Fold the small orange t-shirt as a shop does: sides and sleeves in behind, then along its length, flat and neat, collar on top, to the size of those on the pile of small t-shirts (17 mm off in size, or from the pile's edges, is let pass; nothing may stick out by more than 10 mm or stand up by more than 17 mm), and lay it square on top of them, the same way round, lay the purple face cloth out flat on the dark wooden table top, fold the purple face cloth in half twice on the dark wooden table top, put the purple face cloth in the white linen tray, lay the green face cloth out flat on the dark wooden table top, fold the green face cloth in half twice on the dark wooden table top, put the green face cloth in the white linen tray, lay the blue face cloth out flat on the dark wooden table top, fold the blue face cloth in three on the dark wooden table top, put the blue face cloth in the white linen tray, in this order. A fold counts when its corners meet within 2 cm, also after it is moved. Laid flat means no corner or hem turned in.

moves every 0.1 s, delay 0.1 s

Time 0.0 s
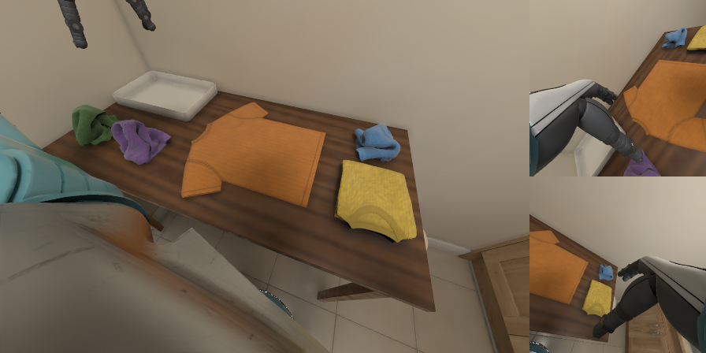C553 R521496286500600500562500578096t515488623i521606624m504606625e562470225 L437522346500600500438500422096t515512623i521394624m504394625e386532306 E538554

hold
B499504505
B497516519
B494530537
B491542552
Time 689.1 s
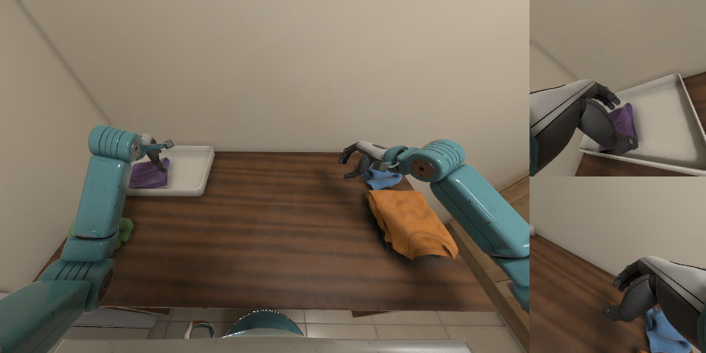C548 R564598346466593516501483599041t515519624i521575625m504575625e615582254 L414599358500598520550517415072t515497624i521410625m504410625e410596267 E500549

L499491469498505499500
L499489461498506499500
L499490464498506499500
L500494477
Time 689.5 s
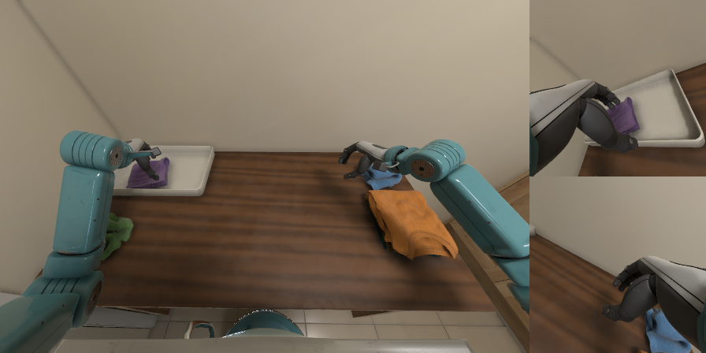C548 R564598346466593516501483599041t515519624i521575625m504575625e615582254 L413595344503598518543515411072t515497624i521410625m504410625e406598260 E500549

hold
L500500499
hold
hold
L494497495499499500500t500504500i500496500m500496500
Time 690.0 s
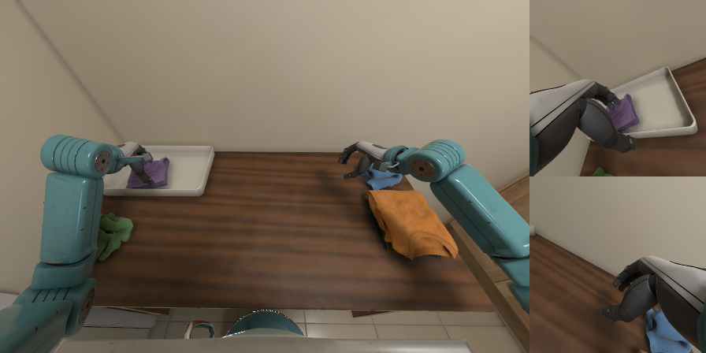C548 R564598346466593516501483599041t515519624i521575625m504575625e615582254 L413595341504598517543514411072t515497624i521410625m504410625e405598258 E500549

L488494490500497501500t500505500i500494500m500494500
L480492483500495502500e487496489
L475491479500494502500t500502500i500498500
L473491476500493502500
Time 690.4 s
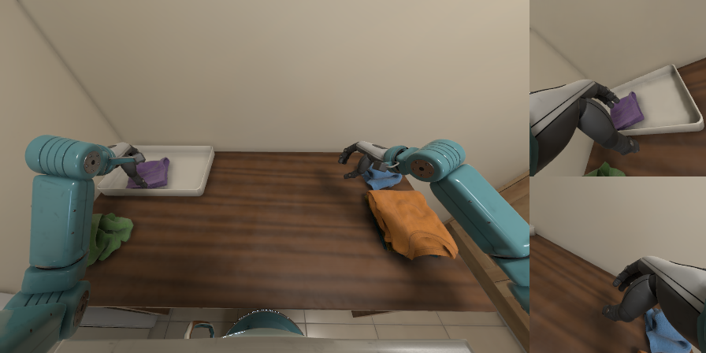C548 R564598346466593516501483599041t515519624i521575625m504575625e615582254 L407592337501599517547515413083t515502624i521404625m504404625e400597255 E500549

L473493475500493503500
L473495475499493503500
L474497474499493503500
L474499474499492503500
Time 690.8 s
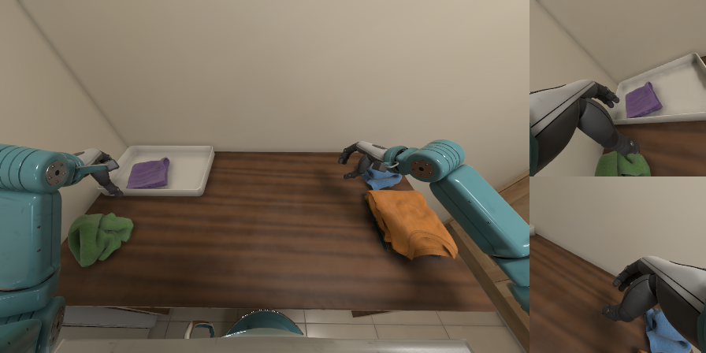C548 R564599346466593516501483599041t515519624i521575625m504575625e615582254 L396590326496598517555516418083t515502624i521404625m504404625e396597247 E500549

L475500473499491503500
L475502473500490503500
L476503473500490504500
L481503478499492503500
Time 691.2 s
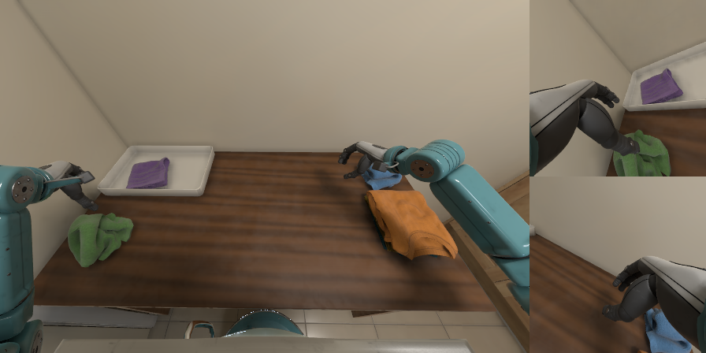C548 R564599346466593516501483599041t515519624i521575625m504575625e615582254 L385590315490598516564519426083t515502624i521404625m504404625e395598236 E500549

L486502484499495502500
L493502492499497501500
L498501497
hold
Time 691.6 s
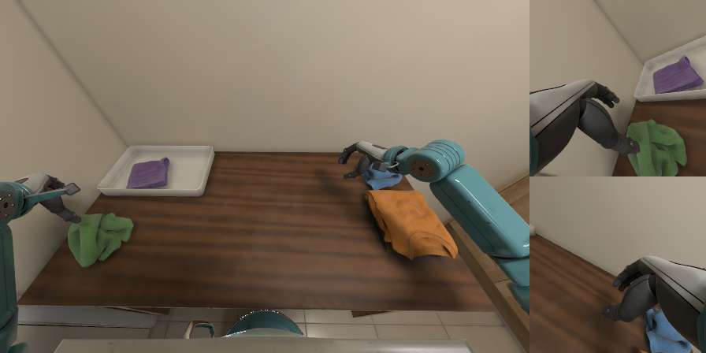C548 R564599346466593516501483599041t515519624i521575625m504575625e615582254 L380591309486598514569520430083t515502624i521404625m504404625e395598233 E500549

hold
L499502498500497500500
L498505495500493500500
L498509491500489500500
L498512489500487500500
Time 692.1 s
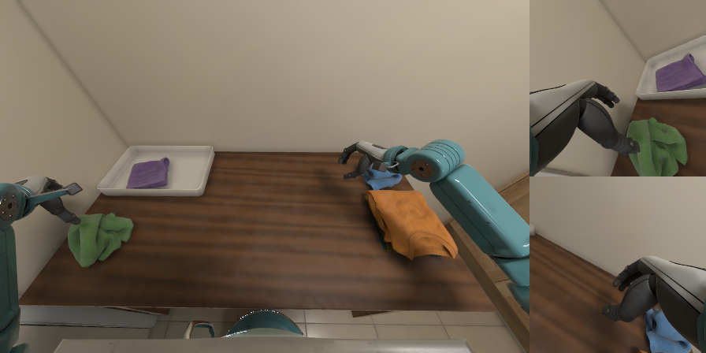C548 R564599346466593516501483599041t515519624i521575625m504575625e615582254 L379592308485598513573520435083t515502624i521404625m504404625e396599232 E500549

L497514488500485500500
L497516488499484499500
L498518489499484499500
L498519490499485499500
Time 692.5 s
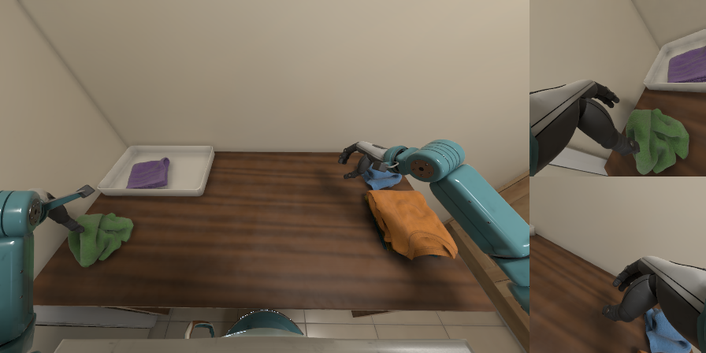C548 R564599346466593516501483599041t515519624i521575625m504575625e615582254 L378598303484598509586519452083t515502624i521404625m504404625e400602230 E500549

L498520490500485500500
L498520490500485500500
L499522490499485499500e510505495
L499524490499486498500e510505496
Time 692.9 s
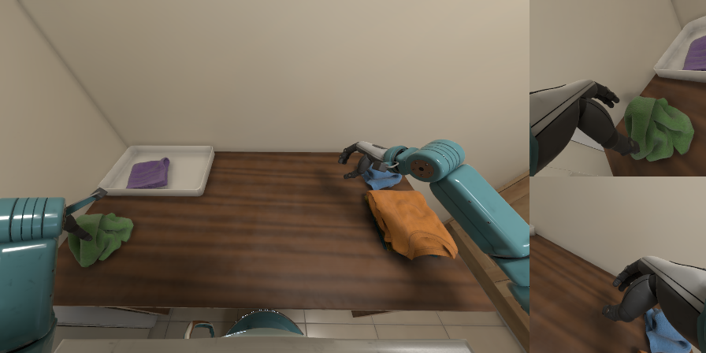C548 R564599346466593516501483599041t515519624i521575625m504575625e615582254 L377607298483598505594518472083t515502624i521404625m504404625e405605228 E500549

L499526491499487497500
L499527494500488497500e521509498
L500528497500492499500e525509497
L500527499e520507493
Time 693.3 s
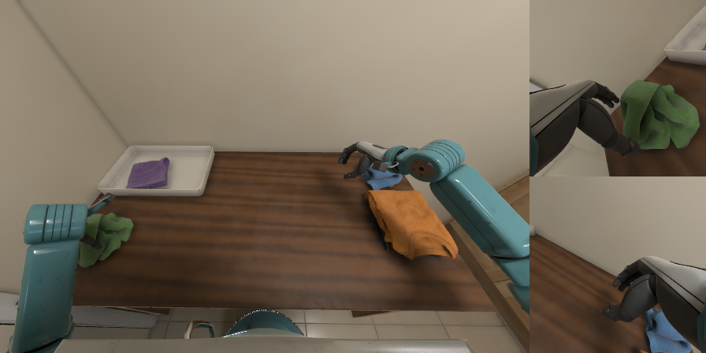C548 R564598346466593516501483598041t515519624i521575625m504575625e615582254 L377618295486599502598514490083t515502624i521404625m504404625e413608226 E500549

L500523500
L500517500
L501509500
hold
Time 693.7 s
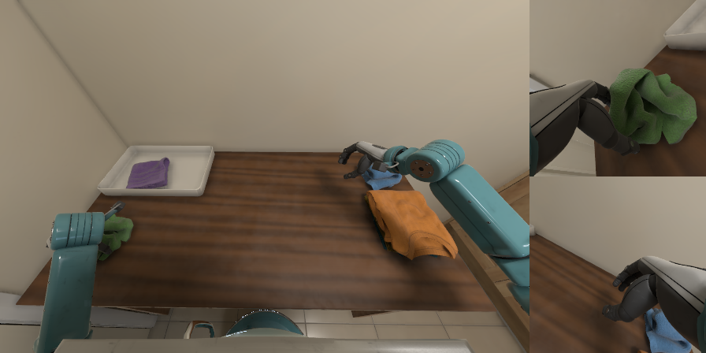C548 R564599346466593516501483599041t515519624i521575625m504575625e615582254 L377626295485599501598515490083t515502624i521404625m504404625e417609224 E500549

hold
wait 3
L499499500
hold
hold
